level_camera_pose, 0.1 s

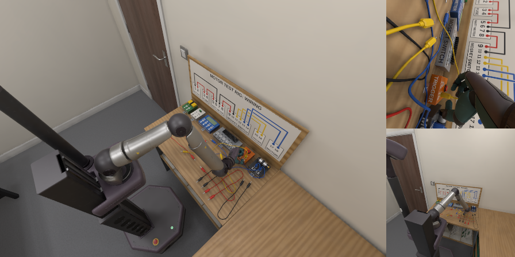R 237 978 499, 83 55 7, -5 -6 100, 14, tips 17 27 107, 17 67 108, 6 43 74, -10 40 66, -22 40 59. Base. Camera 1862, -6 80 60, 100 7 0
R559745375583555507495494600014t500500500i500500500m500500500r500500500l500500500 B500500500

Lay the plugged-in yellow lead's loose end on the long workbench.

R547742368566575495514495599013
